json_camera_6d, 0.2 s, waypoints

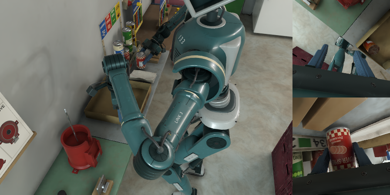R -29 -218 1401, -63 77 4, 63 55 -55, 53. L -90 49 867, 2 70 71, -17 -70 70, 61. Base. Camera 1692, -3 -70 -71
{"right": {"position": [-0.029, -0.218, 1.401], "rotation": [0.449, 0.324, 0.833, 0.630, 0.546, -0.552], "gripper": 0.053}, "left": {"position": [-0.090, 0.049, 0.867], "rotation": [-0.986, 0.132, -0.104, -0.167, -0.698, 0.697], "gripper": 0.061}, "base": [0.000, 0.000, 0.000]}

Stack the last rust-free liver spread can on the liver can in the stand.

{"right": {"position": [-0.030, -0.218, 1.401], "rotation": [0.451, 0.329, 0.830, 0.631, 0.540, -0.557], "gripper": 0.042}, "left": {"position": [-0.090, 0.049, 0.866], "rotation": [-0.986, 0.132, -0.105, -0.167, -0.698, 0.697], "gripper": 0.061}, "base": [0.000, 0.000, 0.001]}
